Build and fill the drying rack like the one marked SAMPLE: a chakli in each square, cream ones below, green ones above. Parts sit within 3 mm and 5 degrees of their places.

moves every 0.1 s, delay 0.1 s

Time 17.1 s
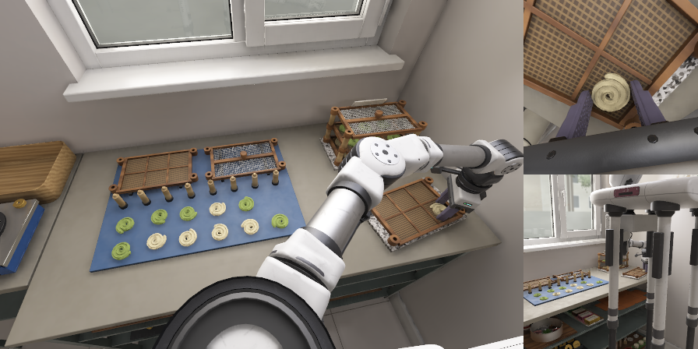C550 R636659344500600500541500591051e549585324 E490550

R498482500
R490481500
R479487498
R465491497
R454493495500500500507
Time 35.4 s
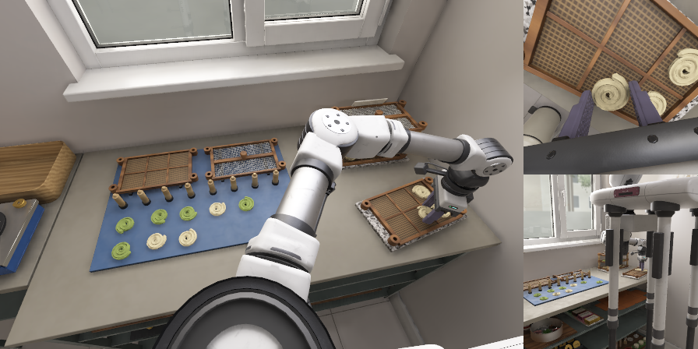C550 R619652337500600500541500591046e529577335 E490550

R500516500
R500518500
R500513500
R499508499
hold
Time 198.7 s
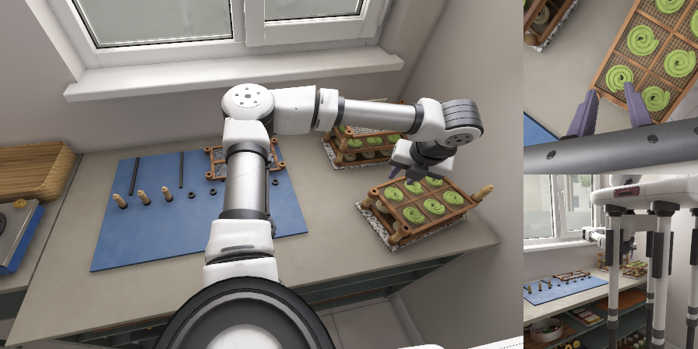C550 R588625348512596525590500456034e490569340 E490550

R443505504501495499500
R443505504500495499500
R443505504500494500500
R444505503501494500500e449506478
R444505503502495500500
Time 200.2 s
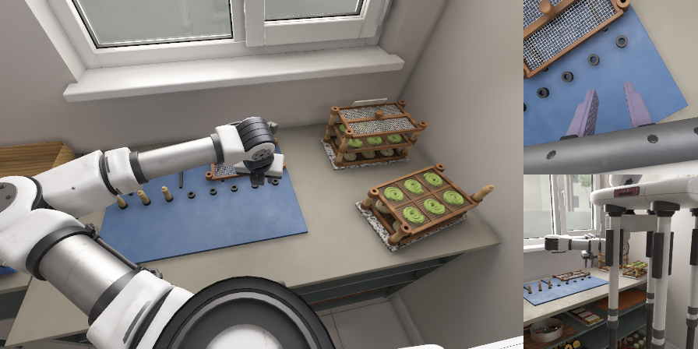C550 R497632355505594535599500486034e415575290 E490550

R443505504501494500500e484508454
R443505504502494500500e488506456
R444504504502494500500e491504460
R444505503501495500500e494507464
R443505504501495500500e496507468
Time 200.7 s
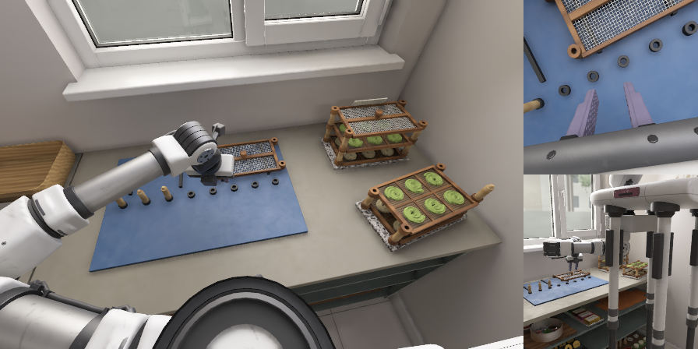C550 R466635358502593537600500496034e407578266 E490550

R443505504502494501500
R444504504502494501500
R446507503501494500500
R451510503501495500500
R464512502501496500500
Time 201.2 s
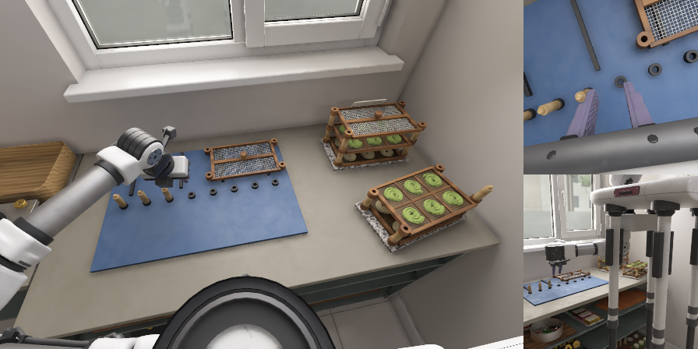C550 R436638360498592539600500506034e405581251 E490550

R478511501501497501500
R490507501501498501500
hold
R500500500
hold
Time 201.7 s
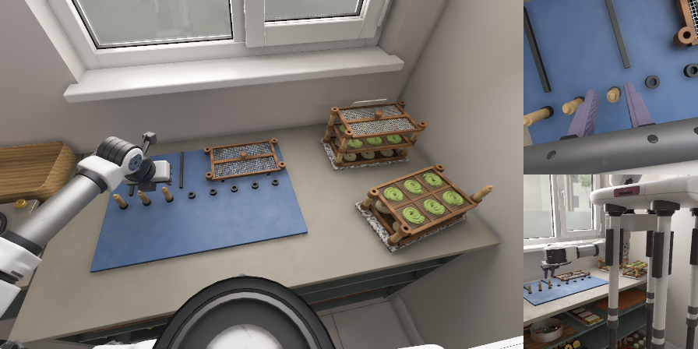C550 R425643361496591541599500510034e405584248 E490550

R500501500
R500508500
R500517501e500511500
R500523501e501516502
R500526500
R500522500
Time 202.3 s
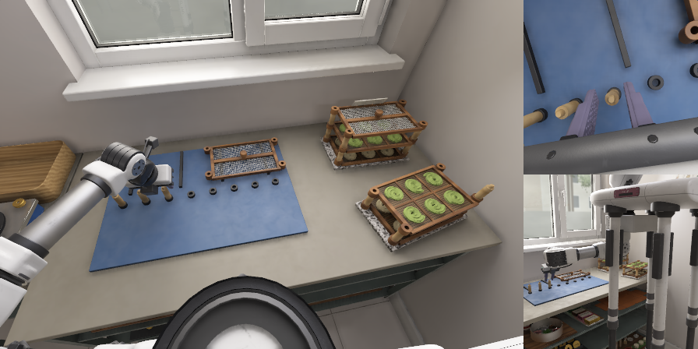C550 R425648361496591541599500510034e406587249 E490550

R500516500
R500508500
hold
hold
R500500500500500500478
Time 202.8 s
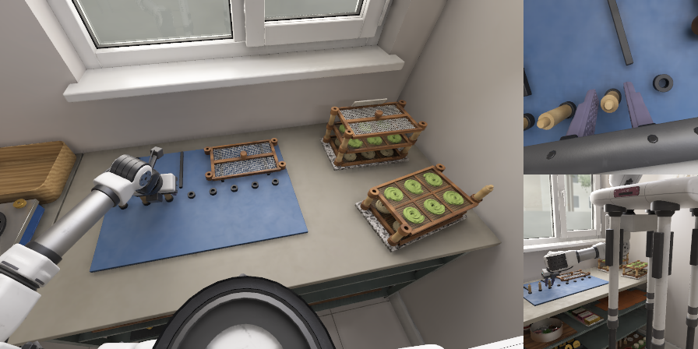C550 R425656361496591541599500510034e406591249 E490550

hold
hold
hold
hold
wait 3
R500490500
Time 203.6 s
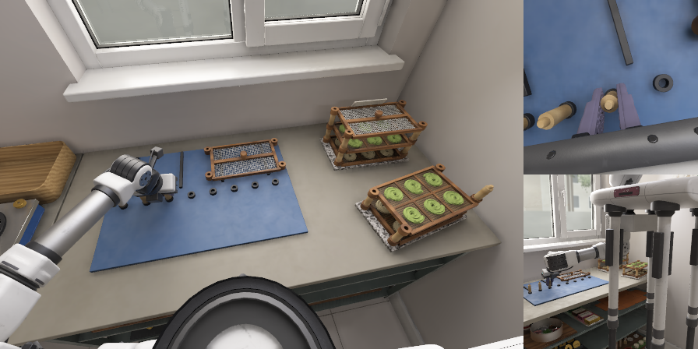C550 R425656361496591541599500510017e406591249 E490550

R502481500
R510480500500502500500
R520485501500503500500
R535489503500504500500e500497513
R548491504500505500500e500500518
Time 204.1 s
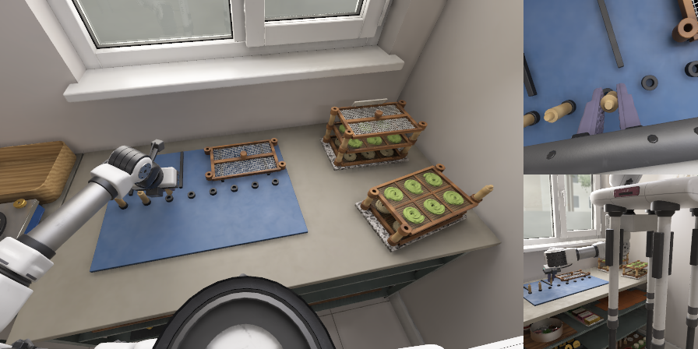C550 R429649361496591541600500508017e405587250 E490550

R555493504500506500500
R557495504500506500500
R557495504500506500500
R557495504499506499500e506500537
R557495504499506499500e507502538
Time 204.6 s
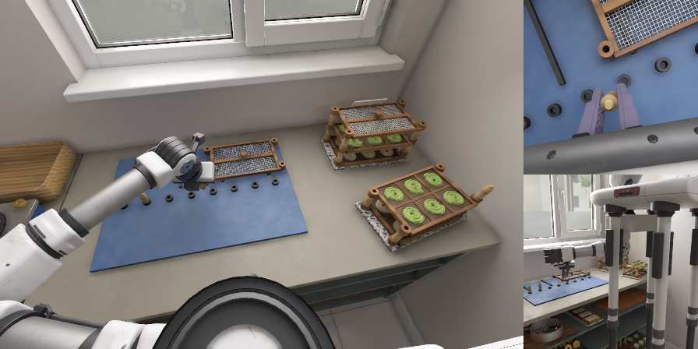C550 R458645363500591541600501498017e406585263 E490550

R557495504500506500500e509501540
R557495504501506500500e513499543
R557495504500506500500e517499546
R557495504500506500500e521501547
R557495504500506500500
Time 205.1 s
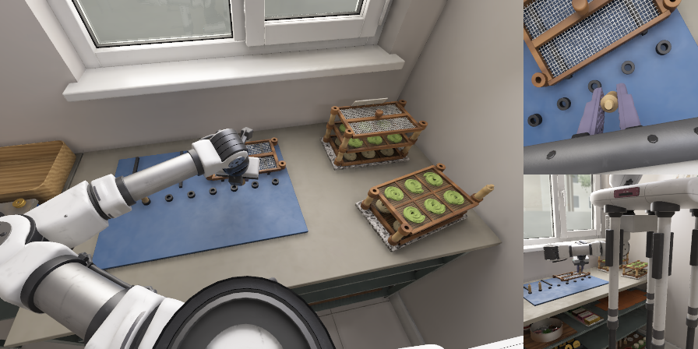C550 R489642365505591541599500487017e413585286 E490550

R557495504500506499500
R557495505500506499500
R556494504500507500500e535498544
R556494504500507500500e539499542
R557495504500506500500e540501539
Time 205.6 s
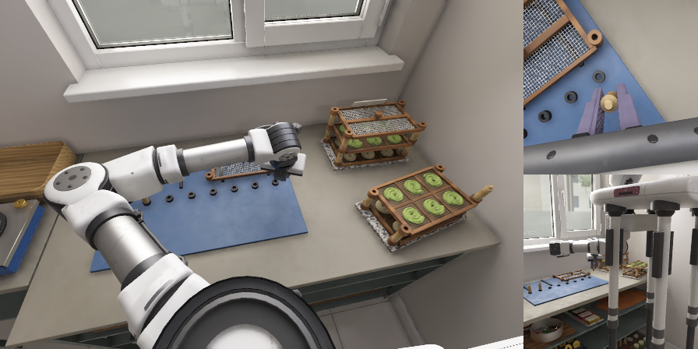C550 R519639366510591540597500476017e428584311 E490550

R557495504501506500500
R557495504501506499500
R557494504500506499500
R557495503500506500500
R556495504500506500500e550500523
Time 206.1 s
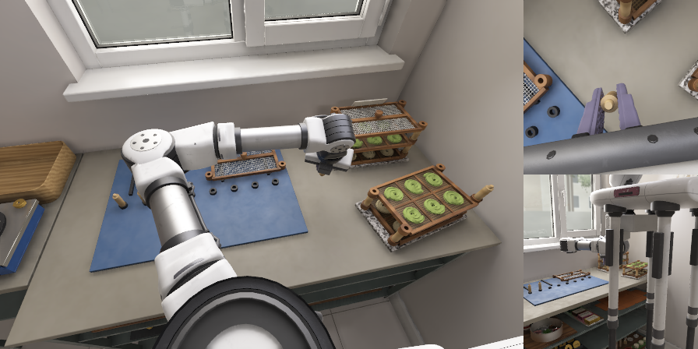C550 R550636368514591538594500465017e452583330 E490550

R556495504500506500500
R556495504500506499500
R557494504501506499500
R557494504501506500500
R557494504501506500500e553498507
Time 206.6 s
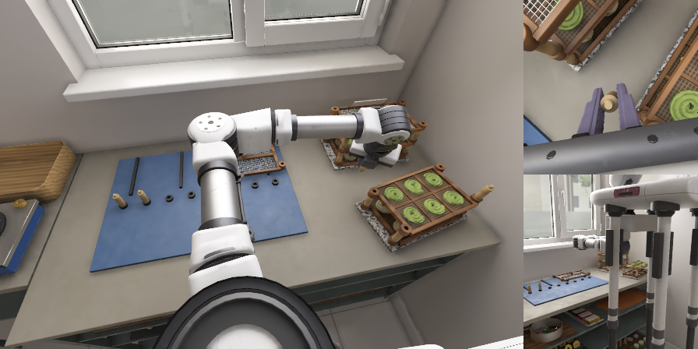C550 R580634370518591536589500455017e479582340 E490550

R557495504500506499500e553500503
R557495504500506499500e552499500
R557495504500506499500e553499497
R556495504501506500500e554500493
R556495504501506500500
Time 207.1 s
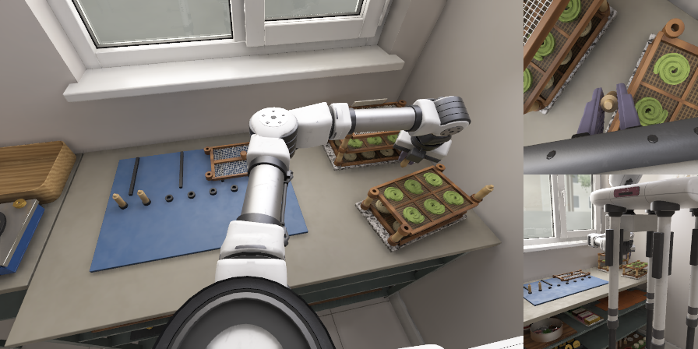C550 R611631372522592534584500446017e508580340 E490550

R554494504501506499500
R550495504501505499500
R538496504500504499500
R525498503
R511499502501501500500
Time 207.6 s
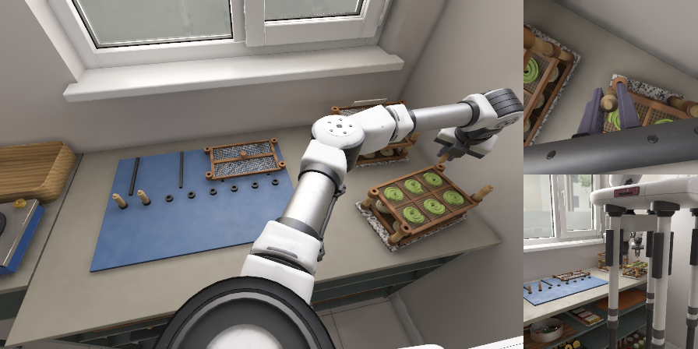C550 R638628373525591531578500438017e535579332 E490550

hold
R500500501
hold
R500501500
R500507500
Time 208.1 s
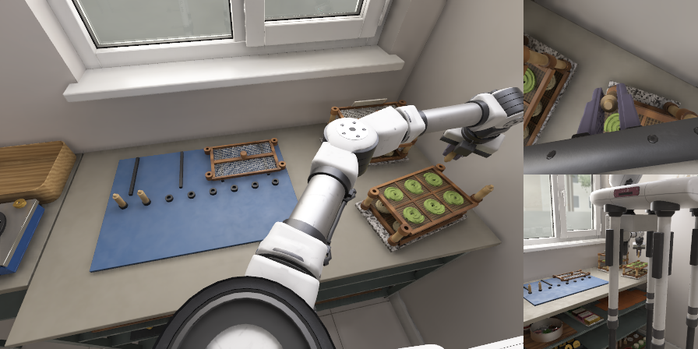C550 R641628373526591532578500437017e538579331 E490550

R499514501
R499516501
R500513500
R500510500
R500508500
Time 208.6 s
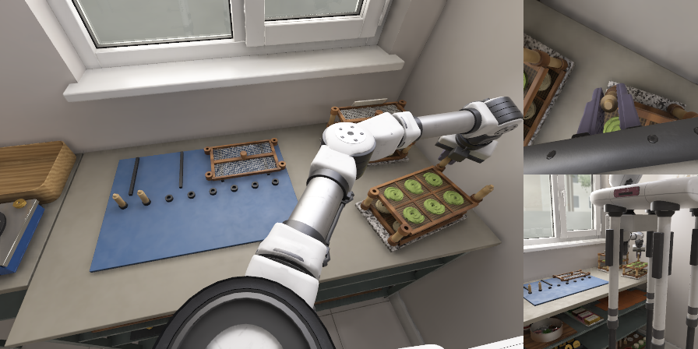C550 R641634373526591532578500437017e538582331 E490550

R500506500
hold
R500501500
hold
R500501500499500500513
hold
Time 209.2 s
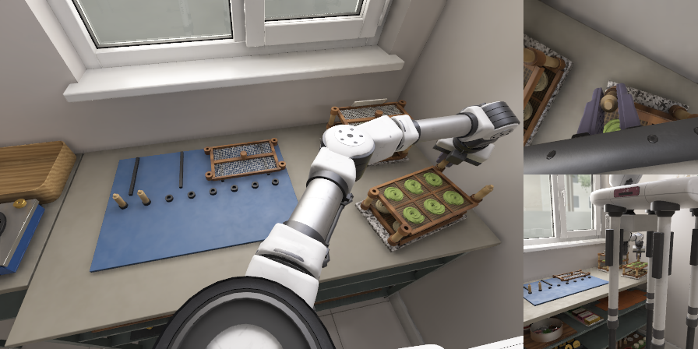C550 R641636373526591532578500437017e538583331 E490550

hold
hold
hold
hold
hold
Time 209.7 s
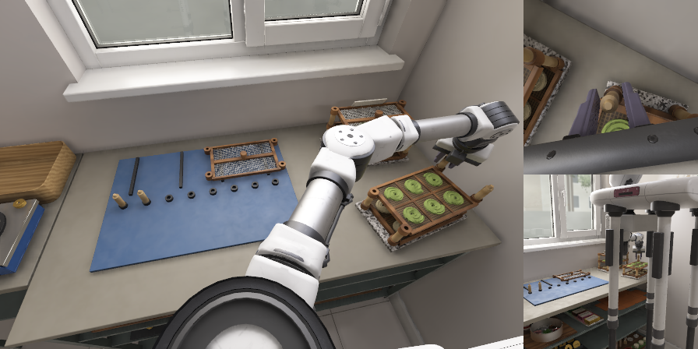C550 R641637373526591531578500437030e538583331 E490550

hold
R500490500
R500480500
R499474500
R497474500500499500500
R489478499499497501500
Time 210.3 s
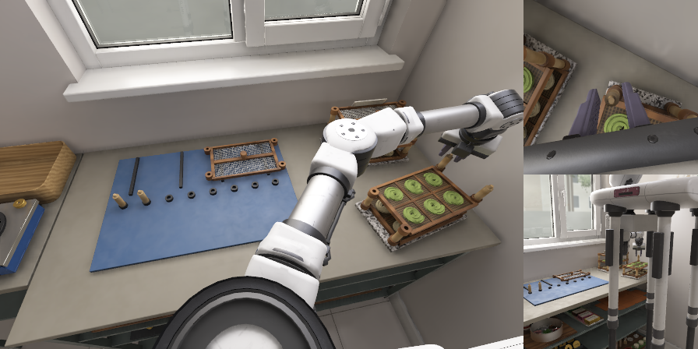C550 R641628373526591531578500437030e538580331 E490550

R478482498499495501500
R463490497498493501500
R451497497498491502500e457500517
R445502496497491502500
R444504496497491502504
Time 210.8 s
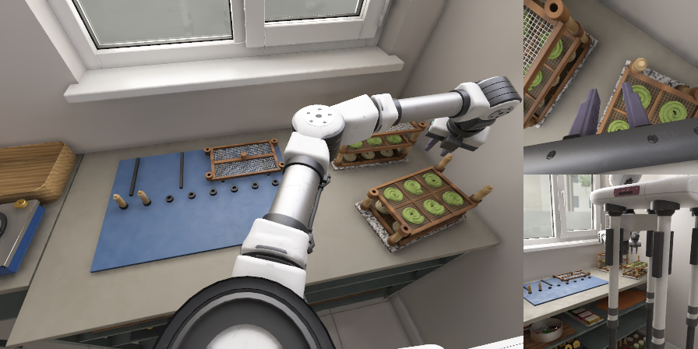C550 R623623372520593532585500447030e524577336 E490550

R443506495497491502500
R444505495497492502500
R444505495497492501500
R444506495497491501500
R443506495496491502500e454507498
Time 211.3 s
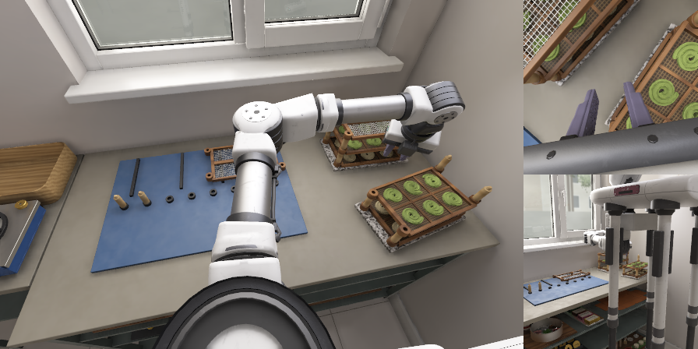C550 R593626370514594531592500461034e497578341 E490550

R443505495496491502500
R444505495497491501500
R444504496497491501500
R444505495496491501500
R444505495497492501500
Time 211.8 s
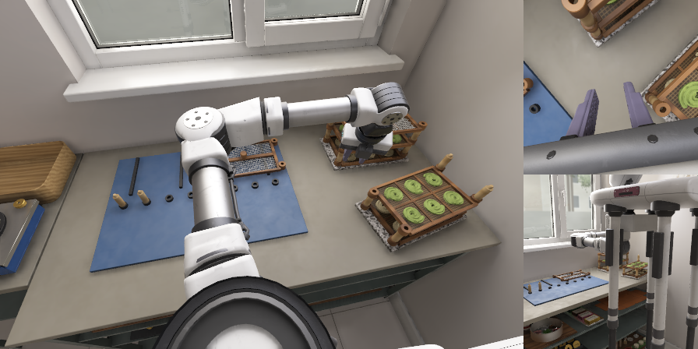C550 R563627368507596527597500477034e472578338 E490550

R444505495497492501500e454507481
R445504495497491501500e457508479
R445504495497491501500
R445504495497491501500
R445505496497491500500
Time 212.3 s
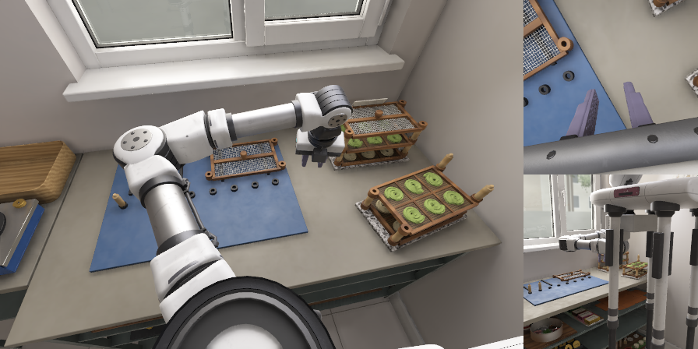C550 R533629366502597523600500492034e447581327 E490550

R445505496497491500500
R445504495496492500500e465508467
R445504495496492500500
R445504495497491500500
R445504495497491500500
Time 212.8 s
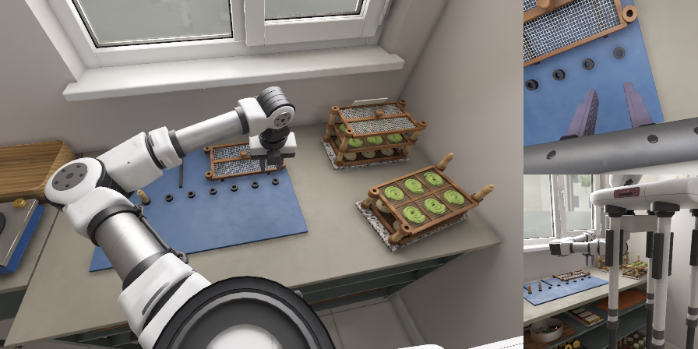C550 R503631363499599517600499508034e427584310 E490550

R445504495497491500500
R445505495497491500500
R445505495498492500500e481505463
R446504495498492500500e484506465
R446504495497491500500e487505468
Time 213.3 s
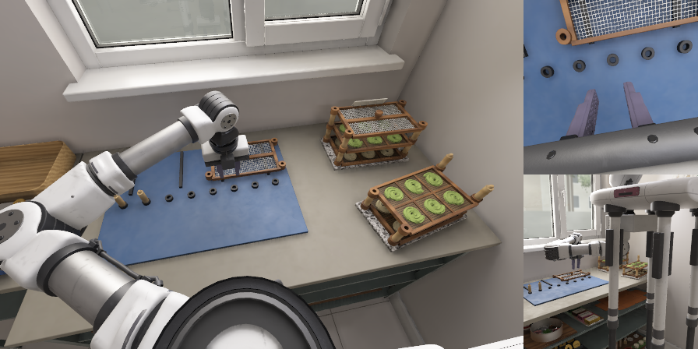C550 R474634361497599512597499524034e414586289 E490550

R445504496497491500500
R445504496497491499500
R446504495497491499500
R446504495497492499500
R445504495498492500500
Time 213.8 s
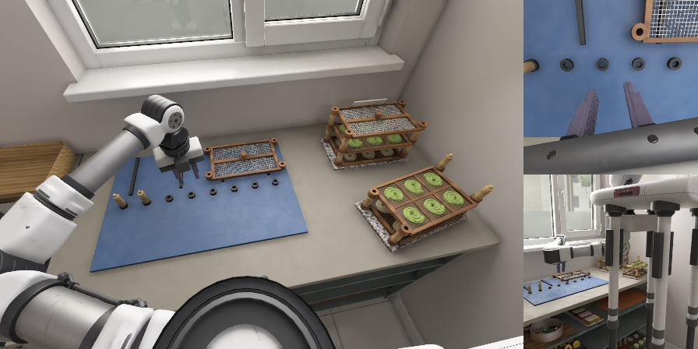C550 R447636359498600507592499539034e408587274 E490550

R445505495498491500500
R446505495498491499500e498504488
R449507496498492499500
R454509496498492499500
R467511497498493499500
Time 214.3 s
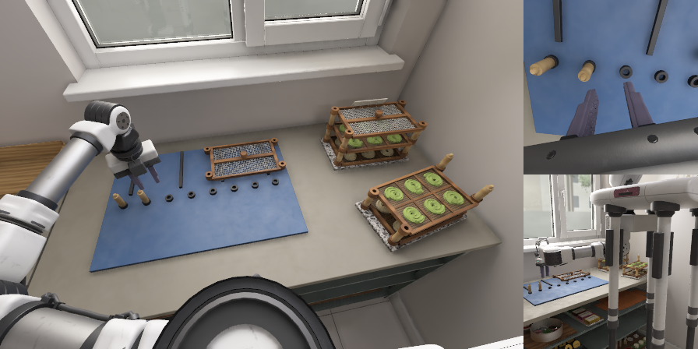C550 R416639356499600502584500554034e407588265 E490550

R480510498499495499500
R491507499
R497502500500499501500
R499500500
R500500500
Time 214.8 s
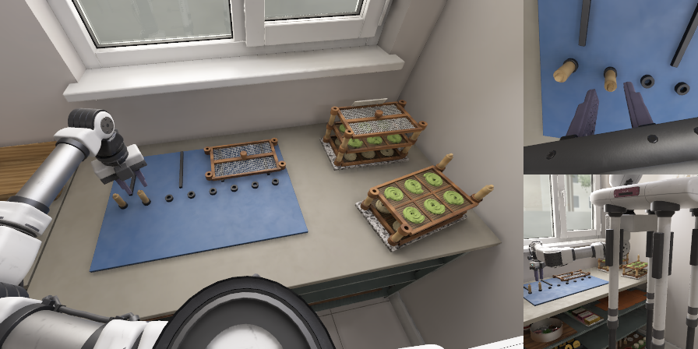C550 R408642356500600500581500559034e407589264 E490550

hold
hold
R500508500
R500518500
R500525500
R500526500
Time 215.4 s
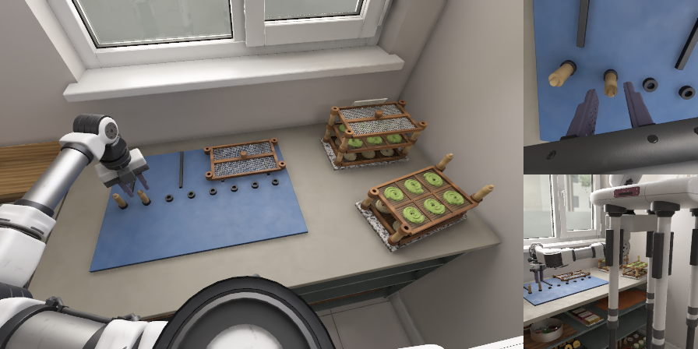C550 R408647356500600500581500559034e407590264 E490550

R500522499
R500516500
R500508500
R501503500
hold
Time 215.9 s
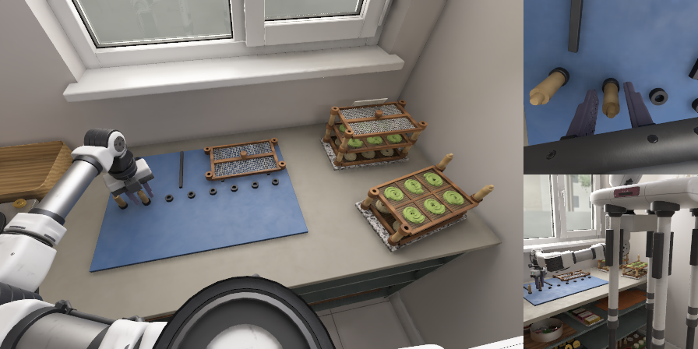C550 R408656356500600500581500559034e407595264 E490550

R500500500500500500478
hold
hold
hold
hold
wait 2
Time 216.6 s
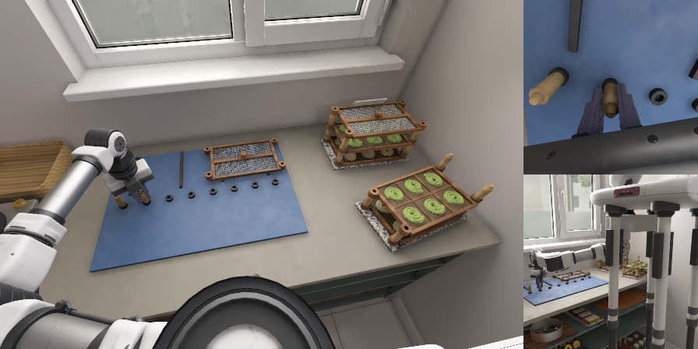C550 R408656356500600500581500559017e407595264 E490550

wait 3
R500490500
R502481500
R509481498
R518486496
R533489494e500502498
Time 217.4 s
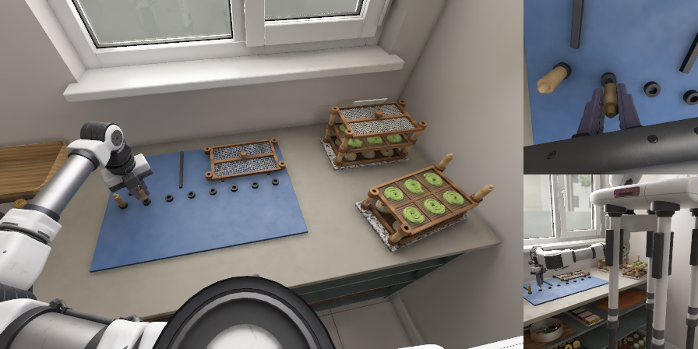C550 R410650355500600500581500559017e407592264 E490550

R546490492e500502498
R553492490e500500500
R555493490499500499500e501501505
R556494490
R556495490
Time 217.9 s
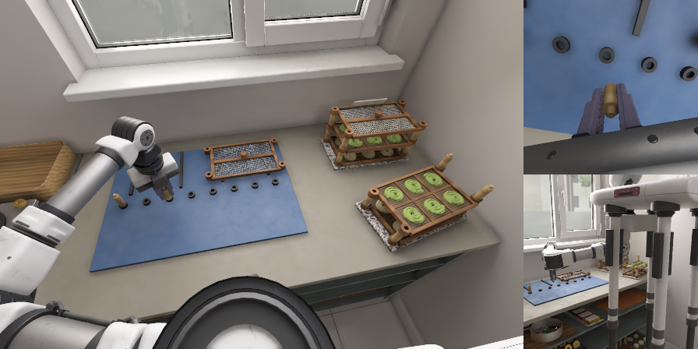C550 R433645351499600500581500559017e407592263 E490550

R555495490
R555494490
R554494490e505503522
R554494490
R555494490
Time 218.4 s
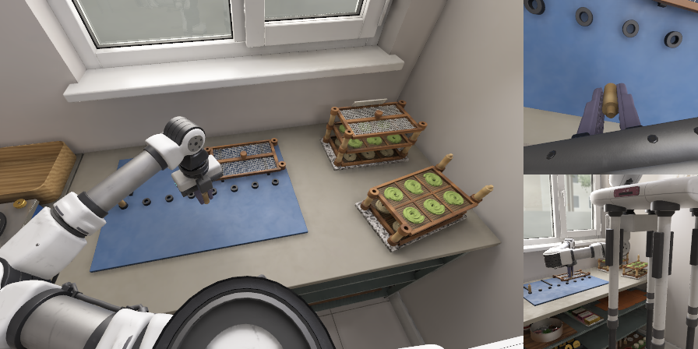C550 R463642345500600500581500559017e409592272 E490550

R555494490
R555494490
R555494490e519501541
R554494490e522502542
R554495490e527500544
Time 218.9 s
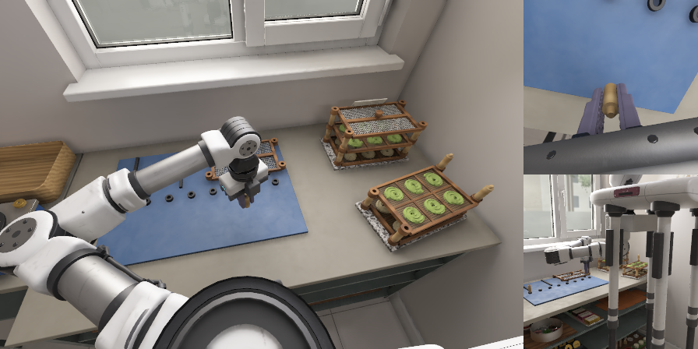C550 R492639339500600500581500559017e416592291 E490550

R555495490e532496546
R555494490e535496545
R555494491e541498544
R554494491
R554494490
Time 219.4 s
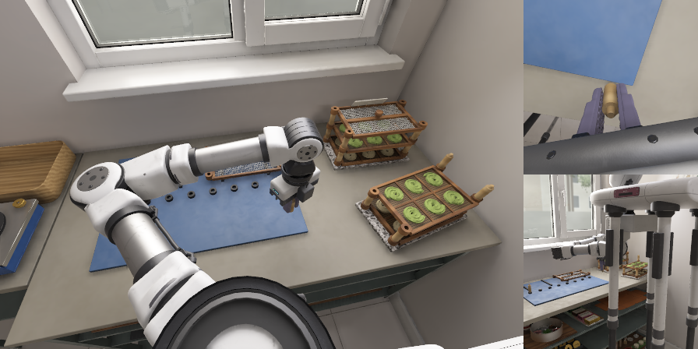C550 R522636334500600500581500559017e433590315 E490550

R554494490500500500500
R555494490
R555494490
R555494490e556497523
R555494490
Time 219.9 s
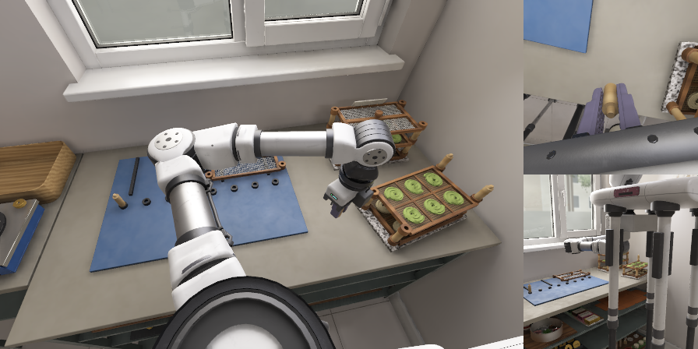C550 R551633328500600500581500559017e461586334 E490550

R555495490
R554495491
R552495491
R547495491
R536496493
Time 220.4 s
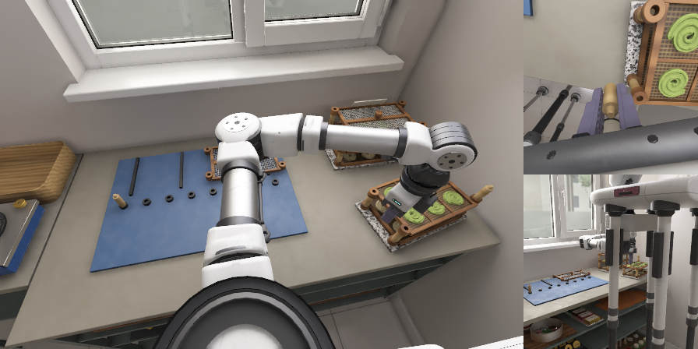C550 R580630323500600500581500559017e492583341 E490550

R524497496
R512499499
hold
R500500500
hold
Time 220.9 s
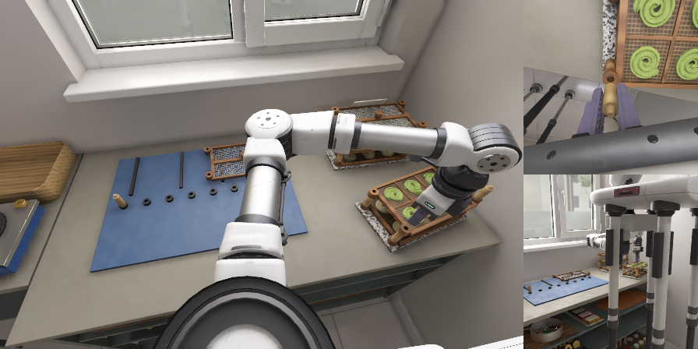C550 R592629320500600500581500559017e503582341 E490550

hold
hold
R500508500
R500515500
R500516500
R500512500e499509500
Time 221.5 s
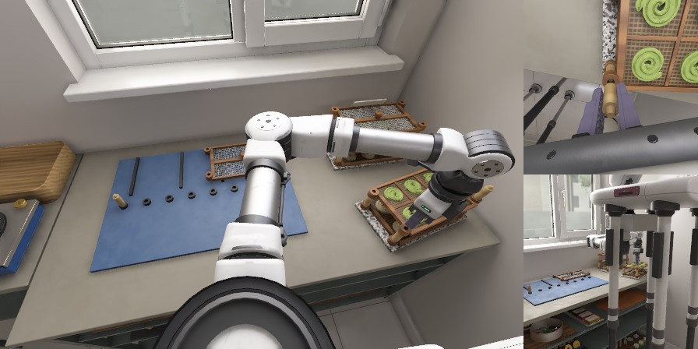C550 R592633320500600500581500559017e503583341 E490550

R500510500e499508500
R499509500e501507499
R500505500
hold
hold
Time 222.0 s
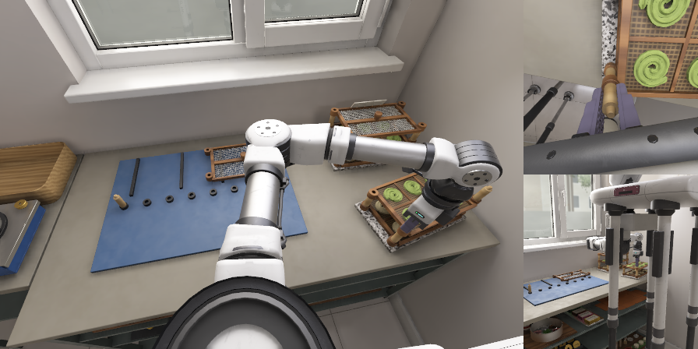C550 R592638320500600500581500559017e503587341 E490550

hold
R500501500500501500513
hold
hold
hold
hold
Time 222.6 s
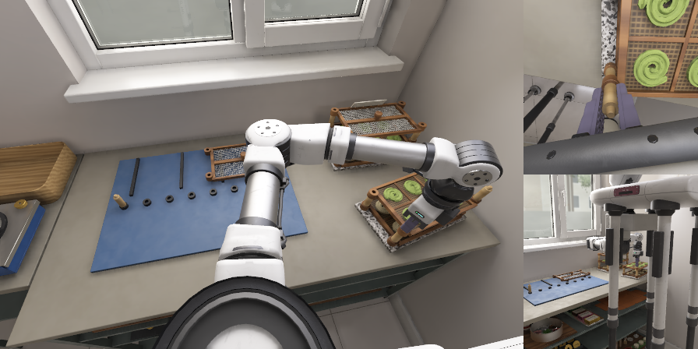C550 R592638320500600500581500558024e503587341 E490550

hold
R500499500
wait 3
R500490500
R500481500
R500475500
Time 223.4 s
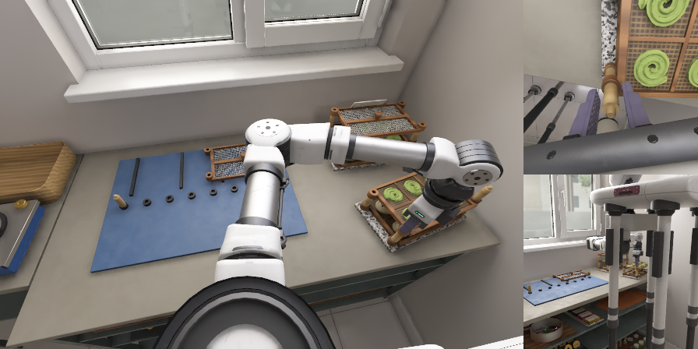C550 R592636320500600500581500558030e503586341 E490550

R499474500
R493472502
R484473503e484472500
R469481505e470475499
R457490506
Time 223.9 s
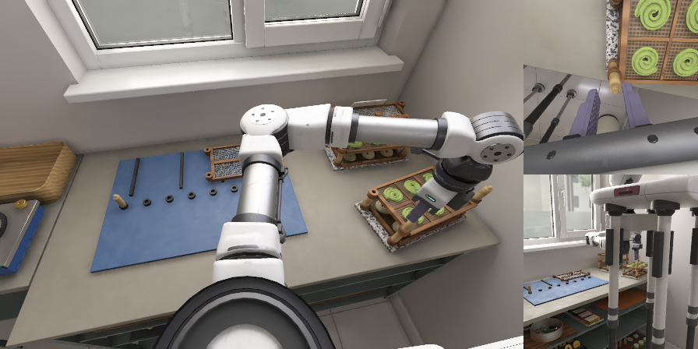C550 R588622321500600500581500558030e500576341 E490550

R449498507
R447503508499500501504
R446506508
R446506508
R446506508500499500500e442500480
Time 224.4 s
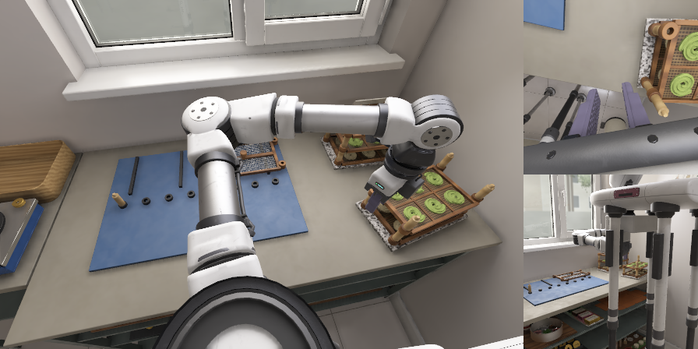C550 R562619325500600500581500558034e473574338 E490550

R446505508e442491474
R446506508e444495470
R446506508
R446505509
R446506508
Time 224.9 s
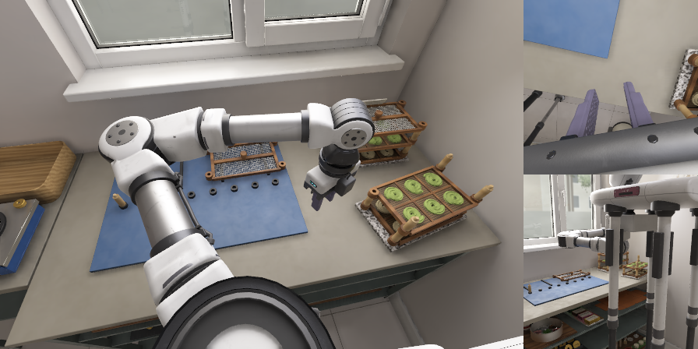C550 R533623330500600500581500559034e443575324 E490550

R446506508
R446505508
R446505508
R446506508
R446506508
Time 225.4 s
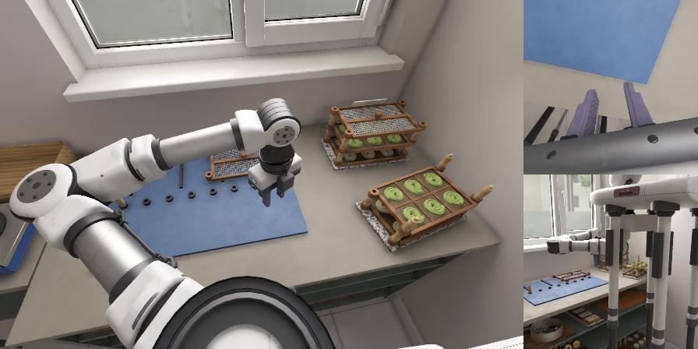C550 R504626334500600500581500559034e420580301 E490550

R446505508500500500500e478494453
R446505509e482489456
R446505509e486498461
R446505509e489503464
R446507508e492504469
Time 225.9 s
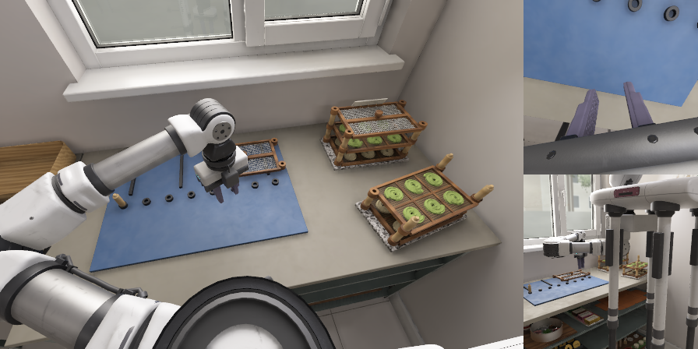C550 R475629339500600500581500559034e409580277 E490550

R446506508e494504472
R446505508
R446505508
R446505509
R446506509
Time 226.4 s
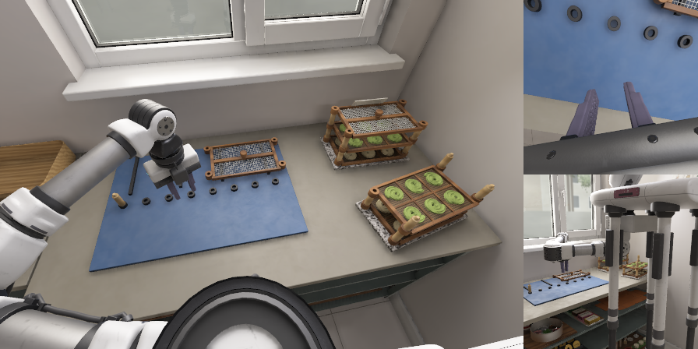C550 R446632344500600499581500559034e406581262 E490550

R446506508
R446506508501500501500
R446505508
R446505509
R447506509
